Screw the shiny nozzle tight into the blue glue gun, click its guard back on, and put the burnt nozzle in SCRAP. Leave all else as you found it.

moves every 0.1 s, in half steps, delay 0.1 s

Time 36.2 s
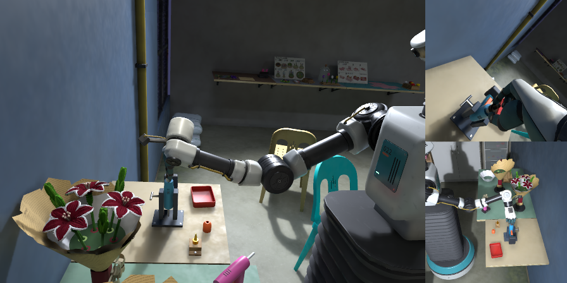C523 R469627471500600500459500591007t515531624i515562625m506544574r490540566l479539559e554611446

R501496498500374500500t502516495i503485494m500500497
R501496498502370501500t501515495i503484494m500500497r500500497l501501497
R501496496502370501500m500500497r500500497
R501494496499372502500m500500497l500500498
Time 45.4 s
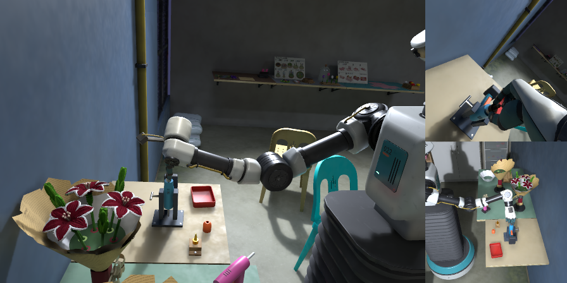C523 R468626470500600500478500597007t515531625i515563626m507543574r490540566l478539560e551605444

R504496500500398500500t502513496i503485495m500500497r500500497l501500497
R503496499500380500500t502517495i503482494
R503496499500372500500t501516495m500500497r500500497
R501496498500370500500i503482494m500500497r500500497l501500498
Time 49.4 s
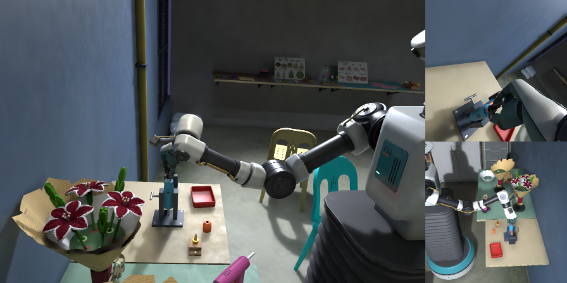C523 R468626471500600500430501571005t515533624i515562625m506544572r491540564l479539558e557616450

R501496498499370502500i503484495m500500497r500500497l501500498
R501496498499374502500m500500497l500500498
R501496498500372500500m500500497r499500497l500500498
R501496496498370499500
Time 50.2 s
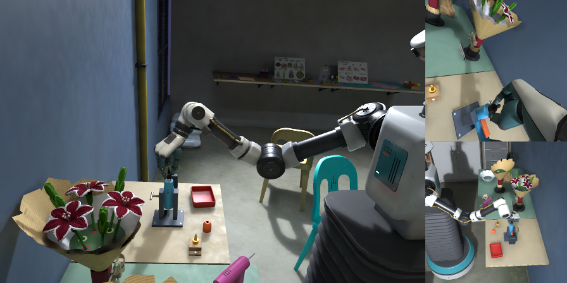C523 R468626471500600501437501422004t515533624i515561625m506544565r491541558l479539553e551604475

R503496499497448501500t500499500i500502500m500500502
R503496499499504502500t500497500i500504500
R504496500500554500500i500503500
R505496498502592501500
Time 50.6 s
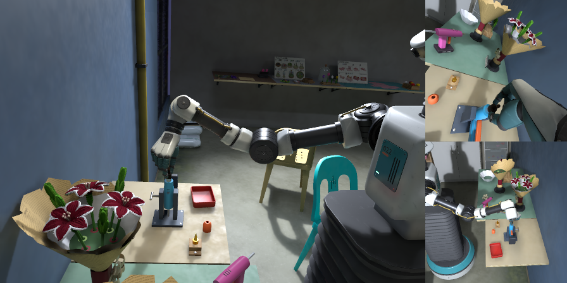C523 R468626471500600500455500411009t515530624i516564625m507544567r491540559l479539554e551602476

R505496498502610501500t500499500m500500502r500500502l500500502
R504496495500620500500t500499500m500499503l500500504
R501496496500626500500i499500500m500499504r499501504
R501496496500628500500t500499500i499500500m500499503r499501504l501500503
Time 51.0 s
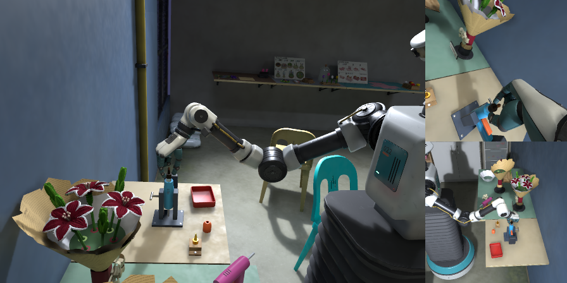C523 R468626471501600500407500464010t515529624i516565625m507543569r491540561l478539557e559617468

R503496497502628501500m500500502
R503496499502628501500m500500502r500500502
R501496496503628499500r500500502l500500501
R501496496503628499500m500501502
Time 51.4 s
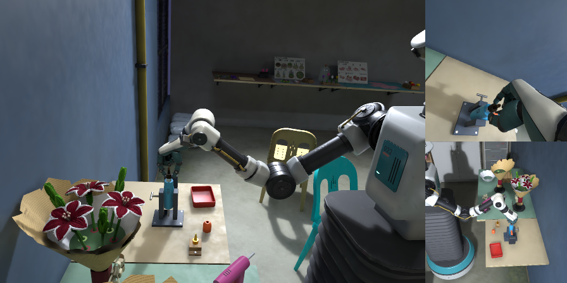C523 R468626471500600499412501548011t515528624i515566625m507542572r490540565l479539559e558617451

R501496496503626499500t500503500i500496500
R503494499503606499500t500505500i500495500
R503494499503580499500i500495500
R503494497503524499500t500504500
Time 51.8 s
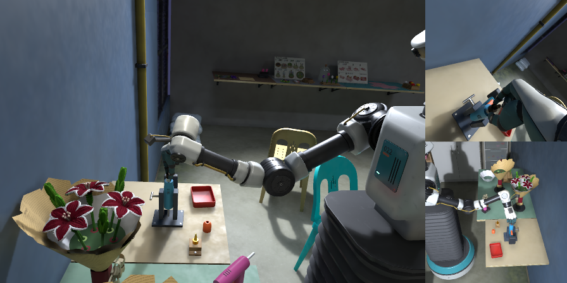C523 R468626471500600499471501596007t515531624i515563626m507543574r490540566l478539560e551604445

R503496497500468500500t501505498i501494498
R504498500500418500500t502511497i502487496m500500497r500500497l500500498
R504496500500392500500t502516494i503482493l501500497
R503496499500378500500m500500497r500500497
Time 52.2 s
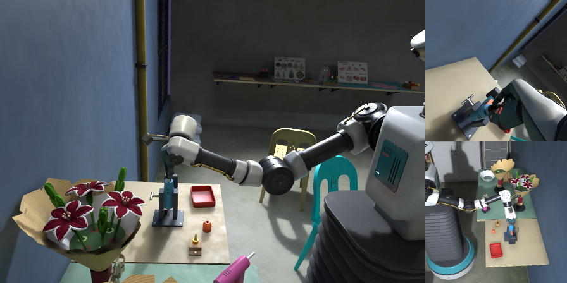C523 R468626471500600500447501585005t516532624i515561625m507544572r490540564l478539559e556613447

R501496498500372500500t500516495i503482494m500500497r500500497l501501497
R501494498499370502500m500500497
R501494498499372502500m500500497r500500497l500500498
R503496499500372500500m500500497r500501497l500500498
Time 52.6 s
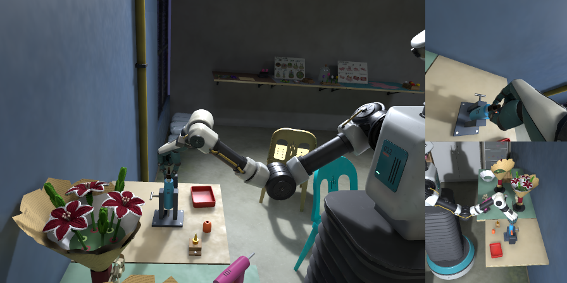C523 R468626471500600500401500516004t516533624i515561626m507544569r490540561l479540555e559619461

R503496497498370499500
R503496497498374499500m500500497r500501497l500501498
R503496499498382499500
R503494499498394499500t501511497i502489496r500500499
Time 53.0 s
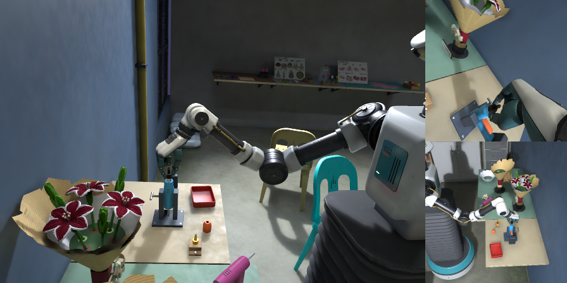C523 R468626471500600501423501436005t515533624i515561626m507544565r490541558l478541553e554609474

R503494499496412499500t500503499i500497499m500500501r500500501l500499501
R503494499498434499500t500499500i500502500m500500502
R503494499497464501500t500496500i500503500
R505496498499486502500t499496500i500503500
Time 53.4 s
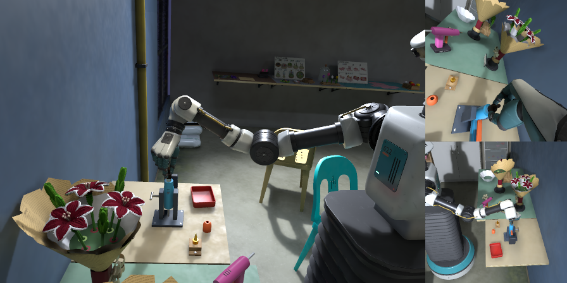C523 R468626471500600500467500406007t516531624i515563626m507544566r490541558l478540553e547594475

R505496498500498500500
Ri500502500m500500502r500500502l501500502
Rm499500505
Rm499500505r500499506
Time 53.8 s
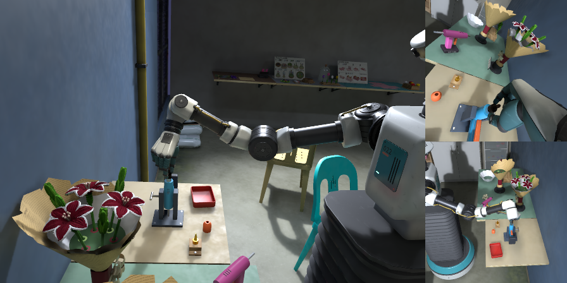C523 R468626471500600500470500405012t515528624i515566626m507544568r490541559l478540554e547594475

R503496499m499500505l500500502
R503496499500508500500m500500502r500500504
R504496500500534500500m500500502r500500502l500500502
R504498500500564500500r500500502l500500502
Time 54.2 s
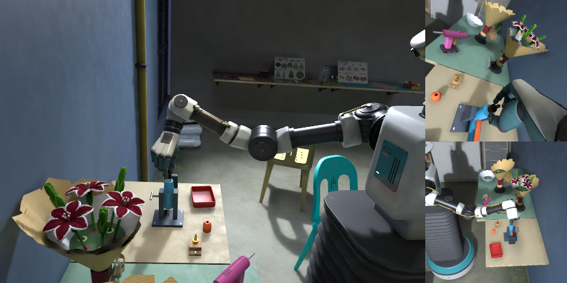C523 R468626471500600500466500406012t515528624i516566626m506543573r490540565l478540557e548597475

R505498498502592501500
R503496497502608501500m500500501
R504496495500620500500l501500501
R501496496499626502500
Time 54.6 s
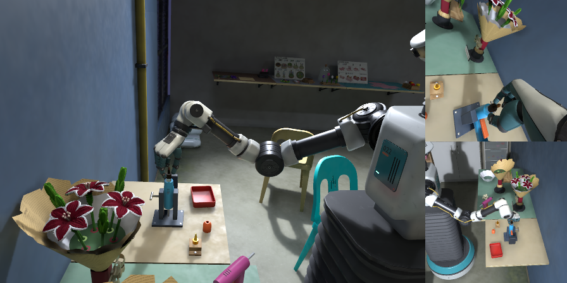C523 R468626471500600501417501444012t515528624i516566626m506543574r490540566l478540558e557614472

R501496496500626500500
R501496496500628500500l500499501
R503496497503628499500
R503498497503628499500
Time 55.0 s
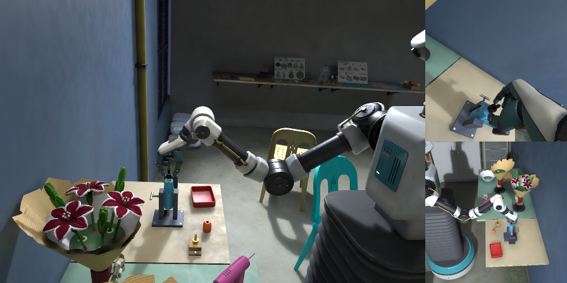C523 R468626471500600499403500526012t515528624i516566626m506543574r490540566l479539560e559618455

R503496497503628499500
R501496496503626499500t500502500i500497500
R501494496503610499500t500505500i500494500
R503494497503586499500
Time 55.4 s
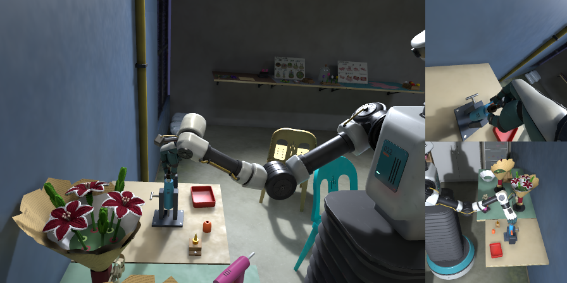C523 R468626471500600499456501590010t515529624i516565626m506543574r490540566l479539560e552607445

R503496499503530499500t500504500i500494500
R503496499500472500500t500503499i500495498
R503498499500422500500t501509497i502489496m500500498r500500498l500501498
R504496500500394500500t502516495i503484494m500500497r500500497l501500497
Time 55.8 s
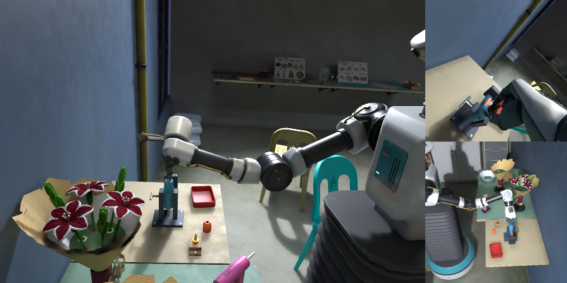C523 R468626471500600500465500594006t515531624i515561626m506543574r490540566l479539560e553609445

R503496499500378500500t502517495i503483494l501500497
R503496499500372500500t501516495m500500497r500500497l501501497
R501496496500370500500m500500497r500500497l501500497
R501496496500372500500m500500497r500500497l500500498
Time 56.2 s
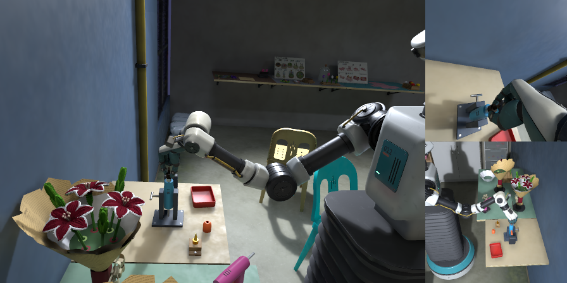C523 R468626471501600500408501539004t516533624i516561625m506544571r490540563l479540556e559618456

R503496499497374501500m500500497r500500497l500500498
R503496499497372501500
R503496499498374499500m500500497r500501497l500501498
R503494499498382499500
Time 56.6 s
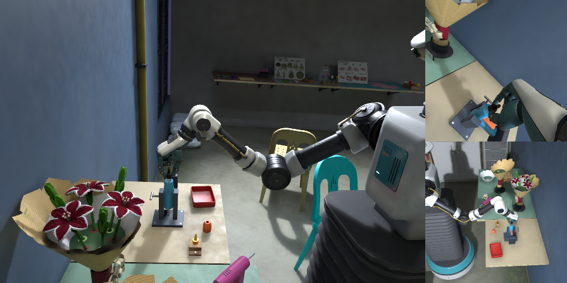C523 R468626471500600501411501455005t516533624i516561625m506544567r491540559l479540554e557613473

R503494499498392499500t501511497i502488496
R503494499498408499500t500503499i500496499m500500501r500499501l500500501
R503494499498436499500t500499500i500501500m500500502
R503496497498492499500t500497500i500503500l500499501
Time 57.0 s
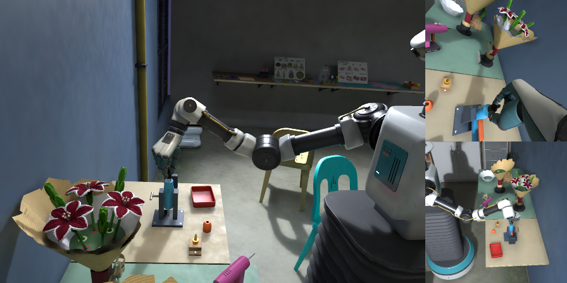C523 R468626471500600501459501409006t516532624i515562626m506544566r491540558l479540553e548597475

R505496498500544500500t499497500i500503500
R506498500500586500500
R505494498500608500500m500500501r500500502l500500501
R504496495499622502500m500500502l500500502
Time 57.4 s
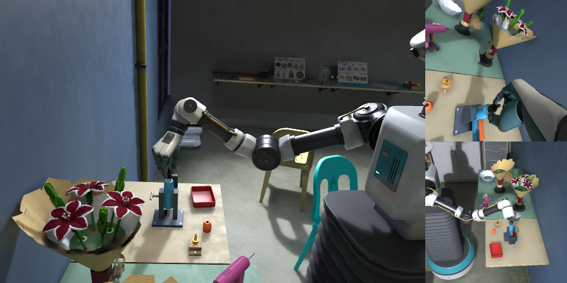C523 R468626471501600500432501427010t515529624i516565626m506544568r491540559l478539554e555610475

R502496494502628501500m500500502
R501498496500628500500m500500502r500500502l501500502
R501496496500626500500m500500502
R503498499502628501500t500499500m500499503r500500502l501499502
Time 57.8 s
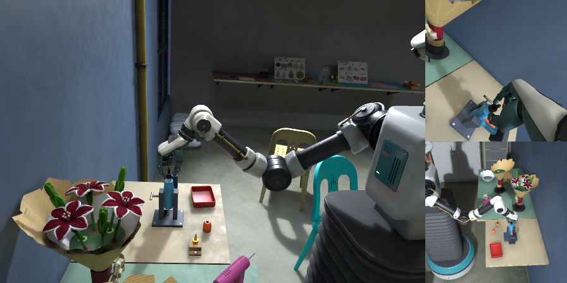C523 R468626471500600499400500502011t515529624i516565626m507544570r491539562l479539556e559619460

R503496497503628499500m500500502r500500502l500500502
R503496497503630499500m500500502l500500502
R501496496503626499500t500501500i500498500m500501502r499501503l500500502
R501496496503610499500t500505500i500494500
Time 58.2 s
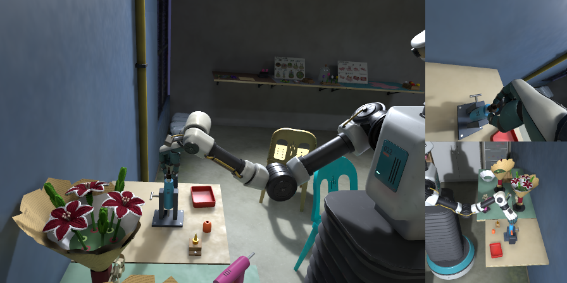C523 R469626471499600499437501578011t515528624i516565626m507543572r491539564l479539558e555612447

R503494497503586499500l500500501
R503494499503536499500t500504500i501494500
R503496499501478498500t500501500i500496499
R503498499498428499500t501507498i501490497m500500499r500500499l500500499
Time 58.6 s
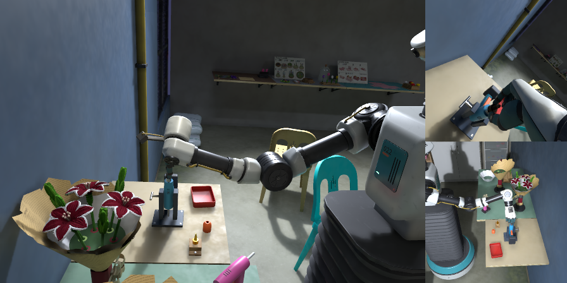C523 R468626471500600500477500597007t515531625i516562627m507544574r490540566l479539560e551605445

R503496497498396499500t502514495i503484494m500500497r500500497l501500497
R503496497500380500500t501517494i503482493
R503496499501374503500i503482493m500500497r500500497
R503496497499370502500m500500497r500500497l501500497
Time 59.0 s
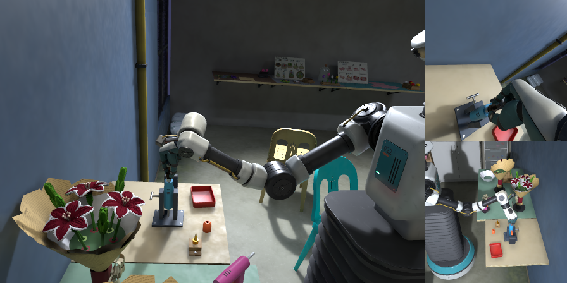C523 R468626471501600500420501560005t516532624i516561626m507544571r490540563l479539557e558617452

R503494497500372500500m500500497
R501494498500372500500m500500497r500500497
R501494496498370499500t501515495m500500497r500501497l500500498
R503494497498372499500
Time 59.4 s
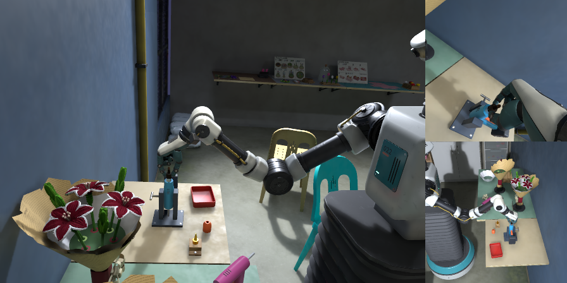C523 R468626471500600501402501478005t516532624i515560626m507544568r490540560l479539554e558616469

R503494499498380499500m500500497r500501497l500501498
R503494499497390501500t500511497i502486496r500500499
R503494499498408499500t500504499i501495499m500500501l500500501
R504494500498428499500t500499500i500501500r500500501
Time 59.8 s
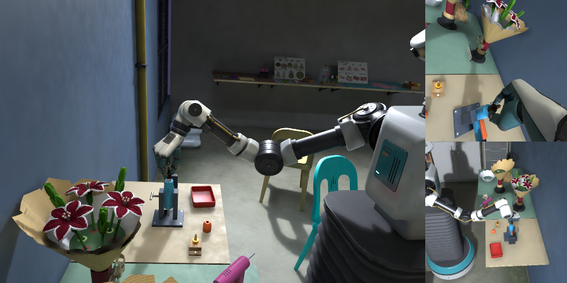C523 R468626470500600501447501415005t516532624i515561626m507544565r490541558l479540552e550601475

R504494500498458499500t500497500i500503500r500500501
Rt499497500i499503500
hold
Rt499500500
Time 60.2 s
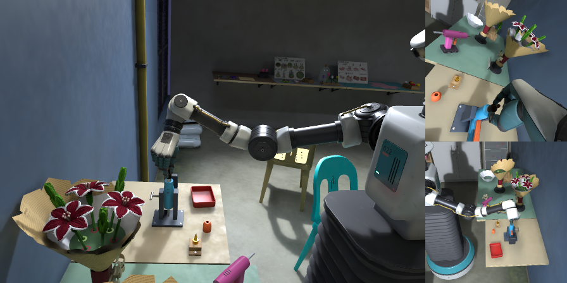C523 R468626471500600500470500405010t516529624i515564626m507544567r490540559l478540554e547594475

R503496497t500501500
hold
hold
R502496494t500499500i500501499m500500502r500500502l500500502
Rm499501503r500500504
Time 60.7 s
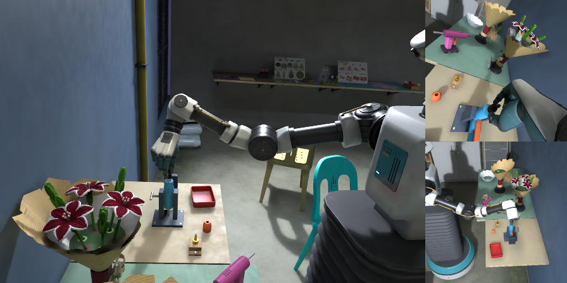C523 R468626471500600500470500405010t515530624i515565626m507544567r490540559l478540554e547594475

Rm499501504r500499504
Rt500499500m500500502r500499503l500500502
Rm500500502r500500502
Rm500500502r500500502
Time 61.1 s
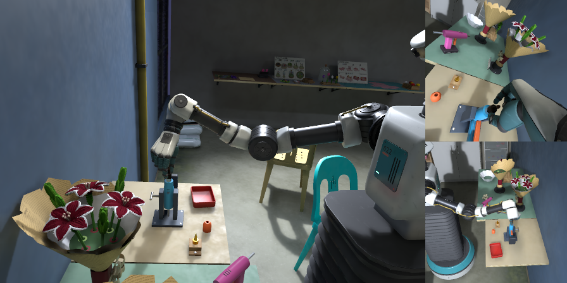C523 R468626470500600500470500405012t515528624i515566625m506545571r490540563l478539557e547594474

R504496500500516500500l501500502
R504496500500542500500m500500502r500500502
R504498500502572501500
R505496498502596501500m500499501l500500501
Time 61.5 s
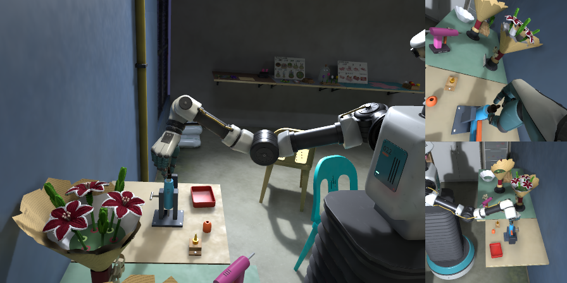C523 R468626471500600500447501415012t515528624i515566625m506545573r490540566l479539559e551603476

R504496495500612500500m500499501
R504496495499622502500
R501496496499628502500m500500501
R501496496500628500500
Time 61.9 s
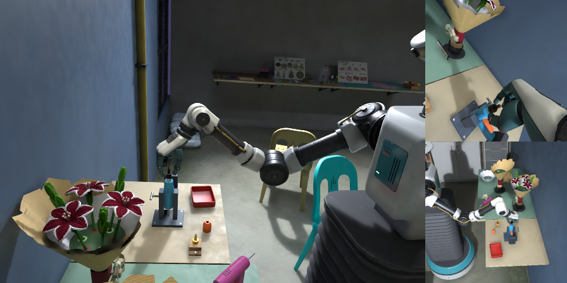C523 R468626470500600500402500479012t515528624i515566625m506544574r490540566l479539559e559618467

R501496496500628500500
R503498497503628499500
R503498497503628499500
R501496496503628499500
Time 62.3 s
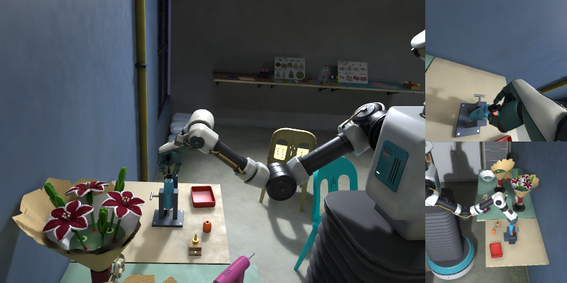C523 R469626470500600499420501560012t515528624i515566625m507544574r490540566l479539559e558616450

R501496496503624499500t500504500i500496500
R501494496503602499500
R503494499503572499500t500504500i501496500
R503494499500512500500t500503500i500501500
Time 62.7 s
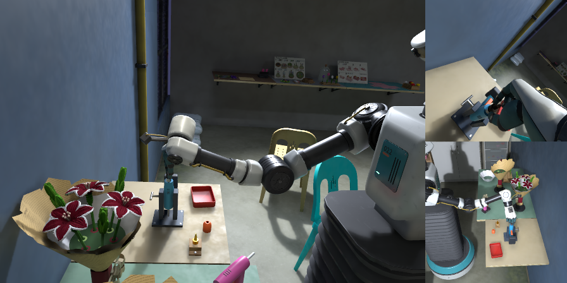C523 R468626470500600500478500597007t515531624i515564626m507544574r490540566l479539559e550604444

R504496500500456500500t500501500i500501500
R504498500500412500500t501505498i501493498m500500499r500501499
R504496500500388500500t501511496i502486496m500500497r500500497l500500498
R503496499500376500500t501516495i503482494
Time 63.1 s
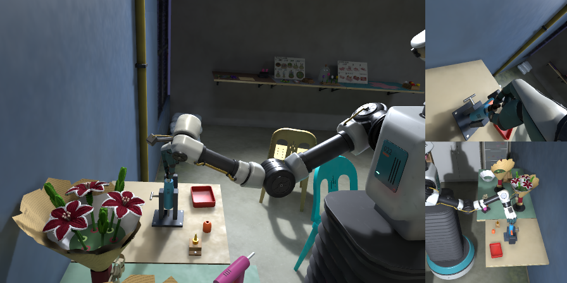C523 R468626470500600499436501577005t516533624i516563625m507544573r490540565l479539559e556613447

R501496498500370500500m500500497r500500497l501500497
R501494498500370500500m500500497r500500497
R501494496499372502500m500500497l501501498
R501496496499372502500m500500497r500500497l500500498
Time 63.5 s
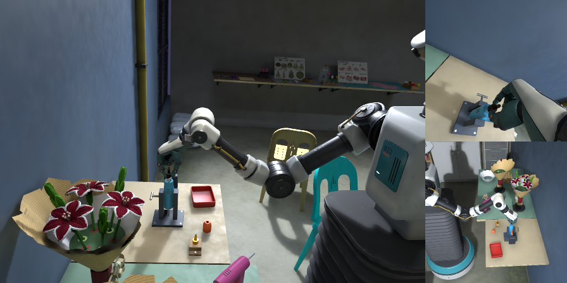C523 R468626471501600501400501501005t516533624i516562625m507544569r491540561l479540556e559618462

R501496496500372500500m500500497l500500498
R501496496498376499500m500500497r500500497l500500498
R501494496498384499500
R501494496497398501500t501509498i501492498r500500499
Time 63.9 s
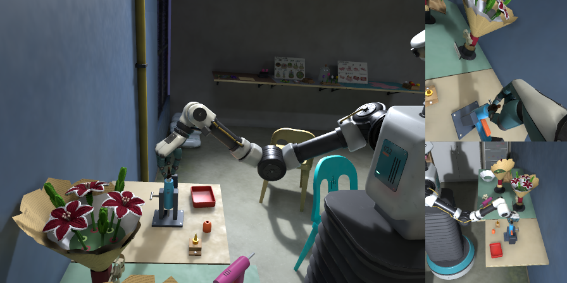C523 R468626471501600501432501427005t515533624i516561625m507544566r491540558l479540553e554608475

R501494496497414501500t500501500i500499500m500500501r500500501l500500501
Rt500499500i500502500
R503496497500508500500t500498500i500503500
R503498499500560500500m500500501
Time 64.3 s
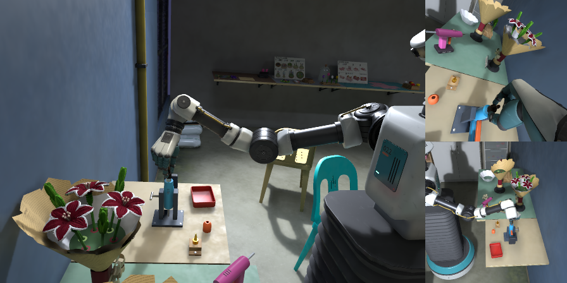C523 R468625470500600500459500409009t516530625i516563625m507544567r491540559l479540554e549598475

R504498500500594500500i500501500
R505496498502612501500t500501499
R504496495502622501500t499499500i499500500m500500502r500500502l500500502
R501496496499628502500i499501500
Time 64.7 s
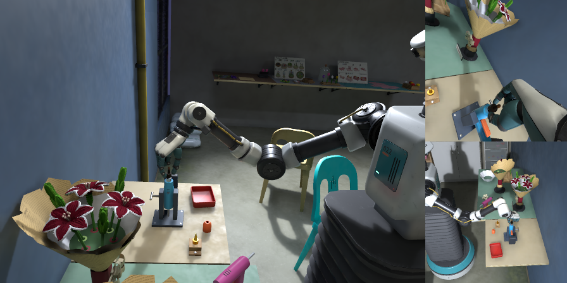C523 R468626470501600500410501456009t516530624i516564625m507544568r491540560l479540554e557615471

R501496496499628502500m500500502
R503496499502626501500t500499500m500500502r500500502l500500502
R503498497503626499500
R503496497503630499500m499500502r499500502l500500502
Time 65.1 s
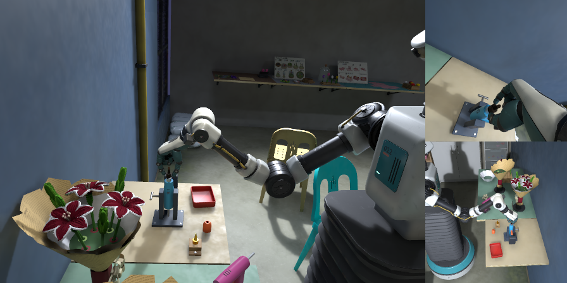C523 R468626470500600499408500540011t515528624i515565625m507544570r491540562l478540557e559618454

R503496497503628499500m499500502r499500502l500500502
R501494496503624499500t500505500i500496500m500500504r500500503l501499502
R501496496503604499500
R503494499503576499500i500495500m500500502
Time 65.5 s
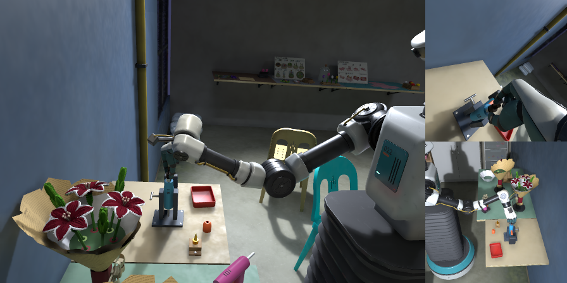C523 R468626470500600499466500594007t515532624i515564626m507544574r490540565l479539559e552607445

R504494500503520499500t500504500i500501500
R504494500500462500500t501505498i501494498
R504496500500414500500t501511496i502488496m500500497r500501498l500500498
R504494500500390500500t501516494i503481494r500500497l500500497
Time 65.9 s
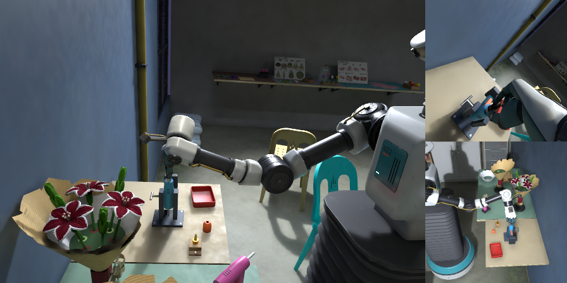C523 R468626470500600500454500589005t516533624i516563625m506544574r491540565l479539559e554610445

R503494499500376500500i503483494m500500497l501500497
R501492498500370500500m500500497r500500497l501501497
R501492498499372502500m500500497r500500497
R501492496499372502500m500500497l500500498
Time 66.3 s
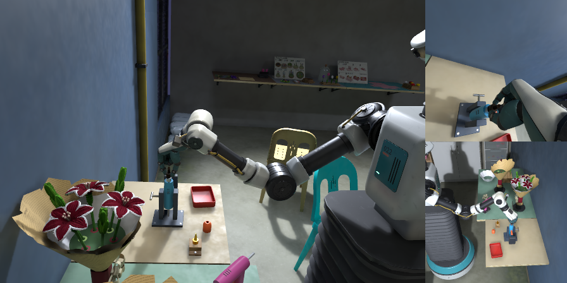C523 R468626471501600500403501525004t516533624i516562625m506544569r491540561l480540555e559618457

R501492496499372502500m500500497r499500497l500500498
R501490496498372499500
R501490498498376499500m500500497r500501497l500501498
R501490498497382501500
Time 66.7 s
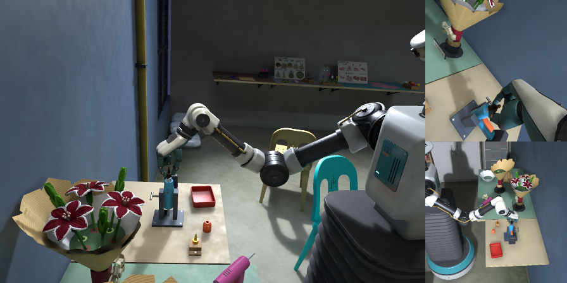C523 R468625471501600501418502443004t515533624i516561625m506544566r490540558l479540553e556612473

R501488496497394501500t502516495m500500497r500501498l500501498
R501488496497412501500
R503490497498436499500
R505496498498466499500m500501499r499502499l500501499
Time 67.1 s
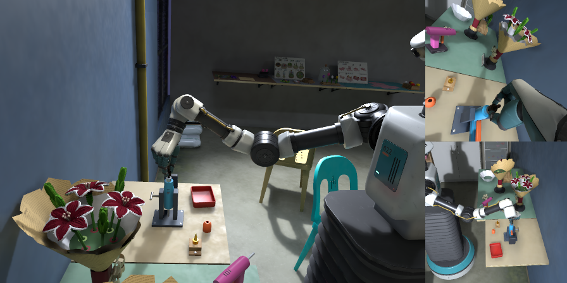C523 R468625470500600500465500406004t515533624i516561625m507544563r490541557l479541551e547596475

hold
hold
hold
R503496499
